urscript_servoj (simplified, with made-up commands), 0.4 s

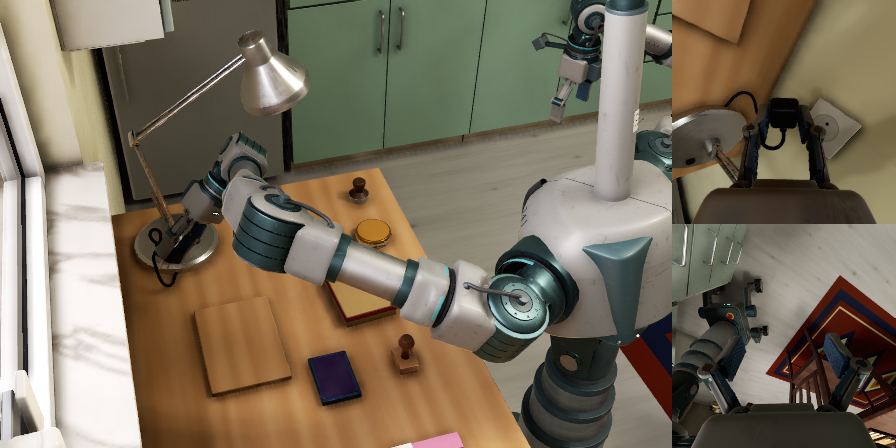R joints 113 95 -74 130 -71 112 -140, 300 -416 208, 0 0 -100, 0 -100 0, 96. L joints 122 32 -125 82 -107 88 44, 654 351 135, 26 62 -74, -3 77 64, 35. Torso joints 223. Base. Camera -277 971 1148, 49 -57 -66, -75 -66 0
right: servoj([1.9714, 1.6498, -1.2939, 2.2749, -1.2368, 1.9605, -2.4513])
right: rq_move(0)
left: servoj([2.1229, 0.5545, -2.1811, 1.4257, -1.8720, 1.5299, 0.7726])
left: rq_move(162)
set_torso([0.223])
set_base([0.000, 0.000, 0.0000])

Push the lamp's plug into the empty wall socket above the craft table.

right: servoj([1.9737, 1.6492, -1.2915, 2.2749, -1.2343, 1.9629, -2.4499])
left: servoj([2.1300, 0.5339, -2.2058, 1.4877, -2.0170, 1.5651, 0.3150])
left: rq_move(255)
set_base([0.000, 0.000, -0.0004])
